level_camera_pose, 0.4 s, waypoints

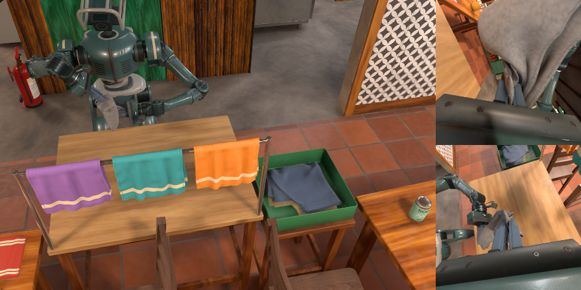R -451 1004 1316, 66 75 9, 14 -1 -99, 5. L -468 1206 1450, -97 1 -23, -11 -88 46, 4. Base. Camera 2242, 1 69 72, 100 -1 0
R387751579566575509514499401005 L383802613403501477489412546004 B500500500

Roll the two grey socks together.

R388755576567574513520499402000 L383800613403500478485427567003
